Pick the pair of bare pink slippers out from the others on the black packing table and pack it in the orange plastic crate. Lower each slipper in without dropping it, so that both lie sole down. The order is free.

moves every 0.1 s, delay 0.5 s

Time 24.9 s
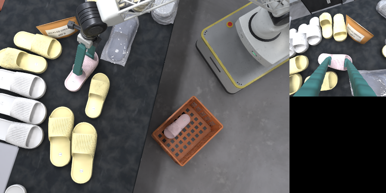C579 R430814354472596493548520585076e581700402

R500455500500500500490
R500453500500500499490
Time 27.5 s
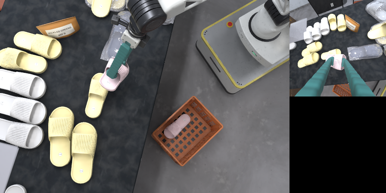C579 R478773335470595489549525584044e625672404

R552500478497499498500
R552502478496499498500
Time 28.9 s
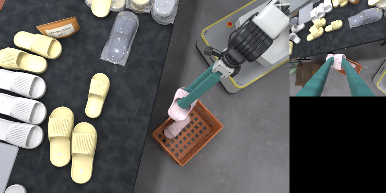C579 R552780303469592478546535581043e673656417

R522550486499502498500
R519551487499502498500
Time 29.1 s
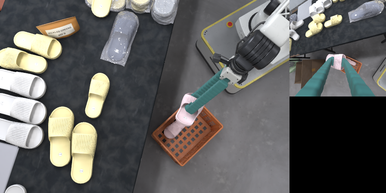C579 R561787298470593477547535581043e674656416

R516553488500503498500
R513553489500503498500
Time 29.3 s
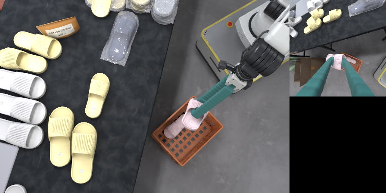C579 R566793296470593476547535581043e675656415

R511554489500503498500
R510554490500503499500
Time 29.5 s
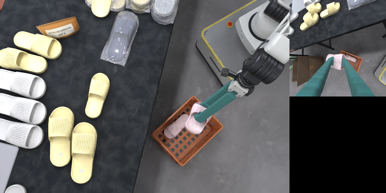C579 R572803292471593477548535580043e674657411

R508554491501503499500
R508554491501504499500
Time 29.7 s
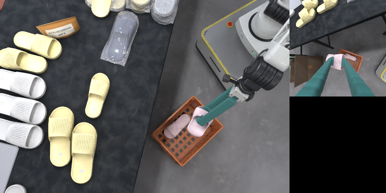C579 R577816288472593477550535579043e672658406

R506556492501504498500
R506556492502503499500
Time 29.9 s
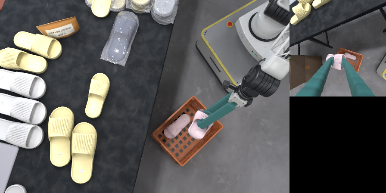C579 R580828286472594478553534578043e669660400

R505555492502503499500
R505555492503504499500
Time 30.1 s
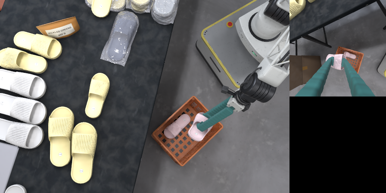C579 R581836284472594479554533577043e665662392

R505555493503504499500
R505556493503503500500
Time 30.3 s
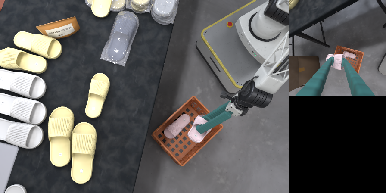C579 R584851282472594481557532576043e662666384

R504555493503503500500
R503555493504503500500
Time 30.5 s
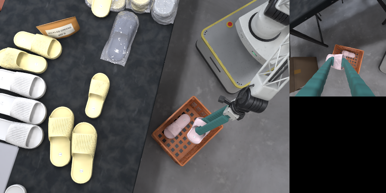C579 R585863280473595484559530575043e658670375

R503555493504503500500
R504556494503503501500
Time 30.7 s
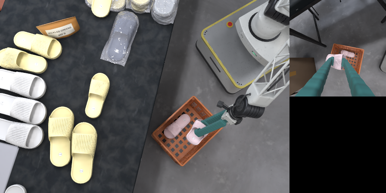C579 R585871279473595486561529574042e654675365

R503554495502503501500
R502551496501503501500
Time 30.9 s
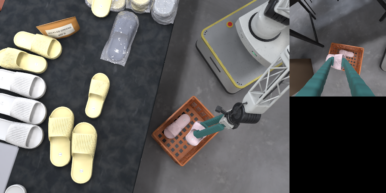C579 R587886277473596490564526573043e651681355

R501547497501502501500
R501540498500501501500
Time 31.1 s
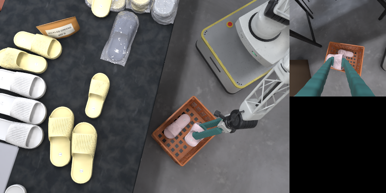C579 R587898275473596494565523572042e647689345

R501523499
hold
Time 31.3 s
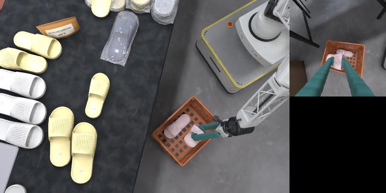C579 R588907274473596497567521571043e645697335

R500499501500500500500
hold
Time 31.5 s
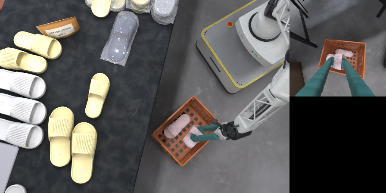C579 R588921273472596500569520570043e642705326

hold
hold
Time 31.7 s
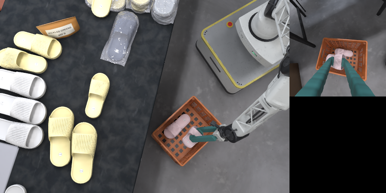C579 R589928273471596501569520570042e641711320

R500516500
R500534501
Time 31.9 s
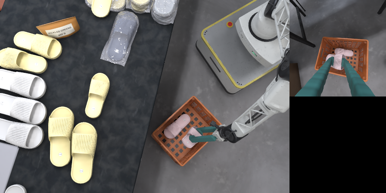C579 R589932272471596501569520569042e640713319

R500548501
R501550499
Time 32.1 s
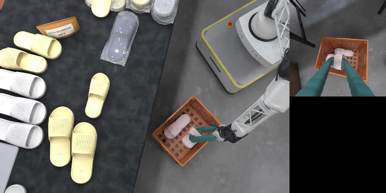C579 R589932273471596501569520569043e640713319

R500553499
R500554499500500500500
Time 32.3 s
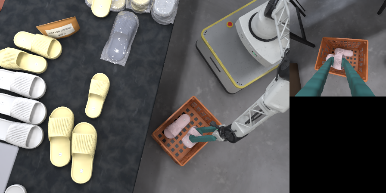C579 R589932273471596501569520569043e640713319

R500553499
R500554500
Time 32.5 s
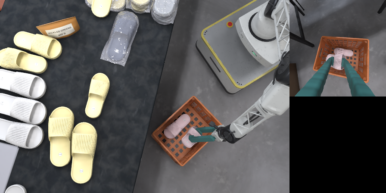C579 R589939273471596502569520569042e638718315

R499553499
R499553499
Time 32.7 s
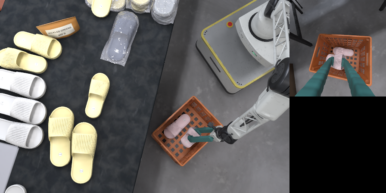C579 R589946273471596502569520569042e636726309

R500549499
R500544499
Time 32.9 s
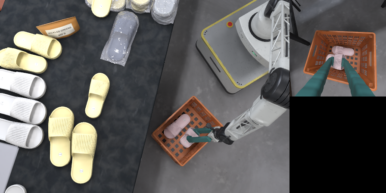C579 R589961273471596502570519569043e633736303

R499537499
R499532500
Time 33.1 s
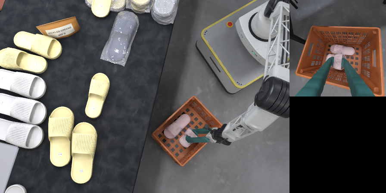C579 R589972273472596503570519569042e631746297

R500524499
R500518499499500500500
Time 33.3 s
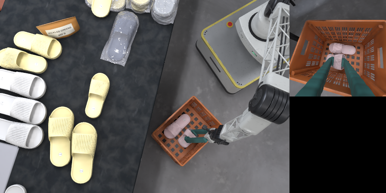C579 R589981273472596503570519569042e629756293

R500509500
hold
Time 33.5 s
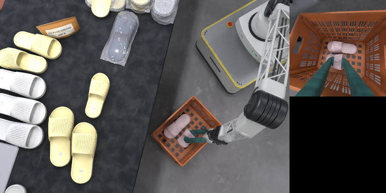C579 R589994273472596503570519569042e627765289

hold
hold
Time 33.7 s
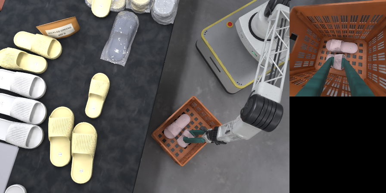C579 R589999273472596502570519569043e626772287

hold
hold
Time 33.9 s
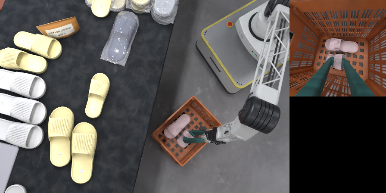C579 R589999273472596502570519569042e626776286

R500500499500500500540
R500500499500500500540
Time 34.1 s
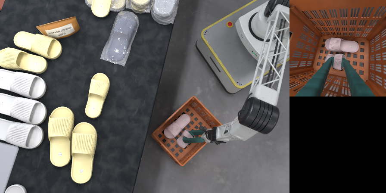C579 R589999273471596501569520569042e625777285

R500500500500500500540
R500499500500500500540
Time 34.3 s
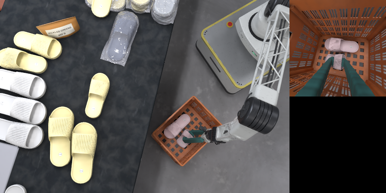C579 R589999273472596502570519569043e625777285

R500499500500500500540
R500499500500500500540
R500500500500500500540
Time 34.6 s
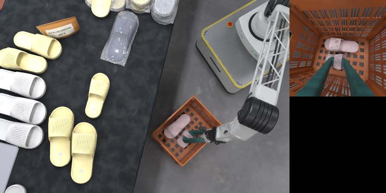C579 R589999273472596502570519569043e625777285

R500500500500500500540
R500500500500500500537
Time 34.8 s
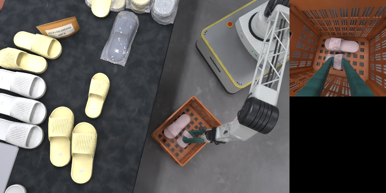C579 R589999273472596502570519569043e625777285

hold
hold
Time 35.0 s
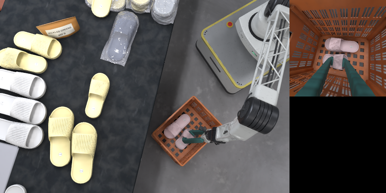C579 R589999273472596502570519569055e625777285

hold
hold
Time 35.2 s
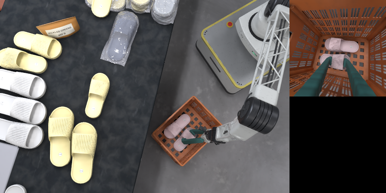C579 R589999273472596502570519569072e625777285

hold
R500497500
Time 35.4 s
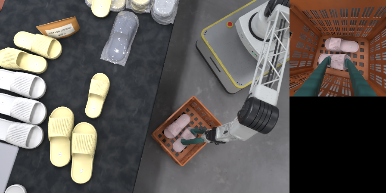C579 R589999273472596502570519569090e625777285

R503486500
R506472499
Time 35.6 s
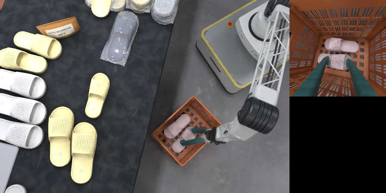C579 R589999273472596502570519569104e625777285

R507460499
R506453500
R503448502
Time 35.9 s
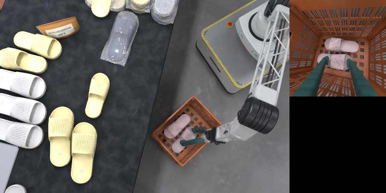C579 R589999273472596502570519569109e625777285

R500447502
R499447503
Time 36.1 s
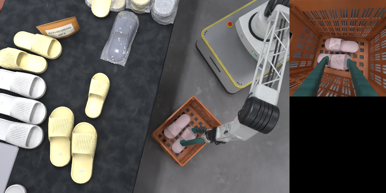C579 R589999273472596502570519569109e626775286

R498446503
R498446504
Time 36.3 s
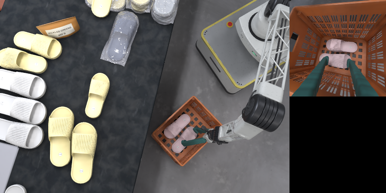C579 R591996272471596501569520569109e628767288

R497447504500500500500
R496447503
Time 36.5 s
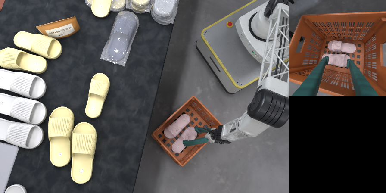C579 R591985272471596501569520569109e631757292

R496447504
R497448504501501501500
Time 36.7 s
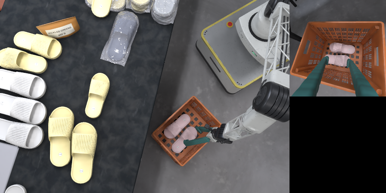C579 R591974273471596501569520569109e632747296

R497450503
R497453503500500501500
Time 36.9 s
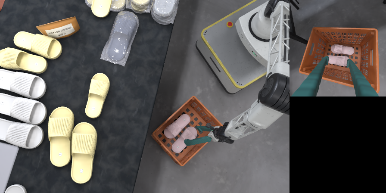C579 R591962273472596501569520569109e634736302

R497459503500500501500
R498475502500500501500
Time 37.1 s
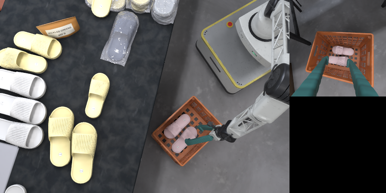C579 R590954274471596500569521569109e636727308

R499491500
hold
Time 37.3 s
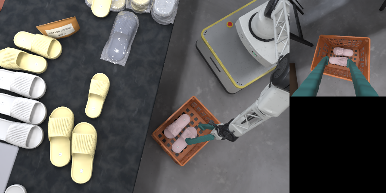C579 R589940274471596500569521569109e638718315

hold
hold
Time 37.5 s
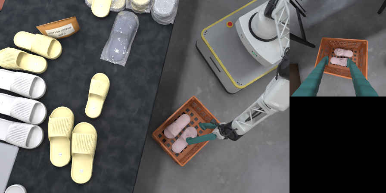C579 R589932275470596500569522569109e641710321

hold
hold
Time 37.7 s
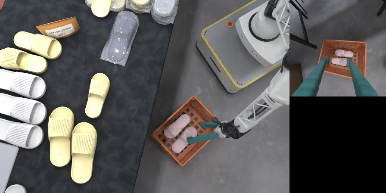C579 R588923275470595499569523569109e642706325

hold
hold
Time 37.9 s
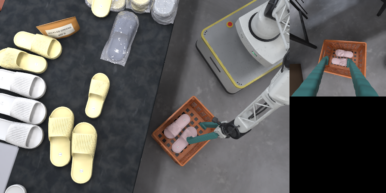C579 R588923275470595499569523569109e643706325

hold
hold
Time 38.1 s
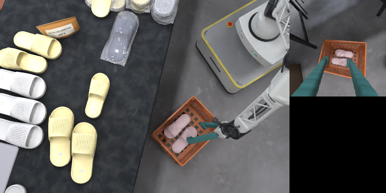C579 R588923275469595499569523569109e643706325

hold
hold
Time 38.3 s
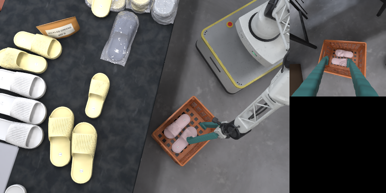C579 R588923275469595499569523569109e643706325

hold
hold
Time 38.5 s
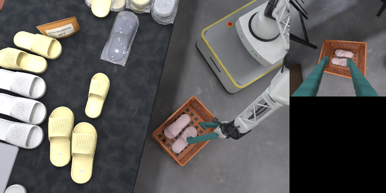C579 R588923275469595499569523569109e643706325

hold
hold
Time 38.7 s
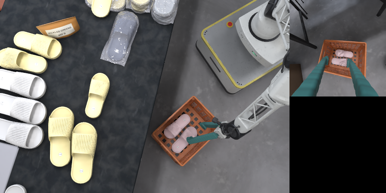C579 R588923275469595499569523569109e643706325

done
